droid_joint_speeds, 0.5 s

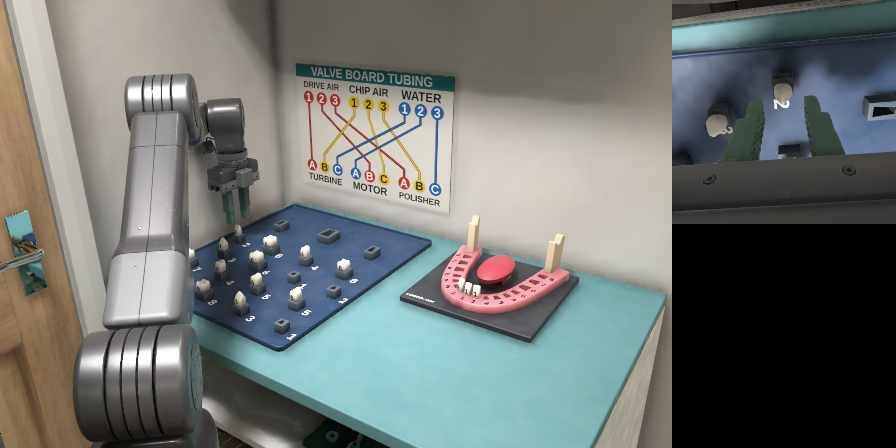R joints -42 66 32 0 82 -46, 641 437 69, 0 0 -100, 100 -3 0, 33. Torso joints 453. Base. Camera -256 -512 595, 73 55 -40, 59 -81 -4

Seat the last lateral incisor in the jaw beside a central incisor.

[0.00, 0.05, 0.06, 0.00, -0.12, 0.00, 0.70, 0.000, 0.000, 0.000, 0.000]
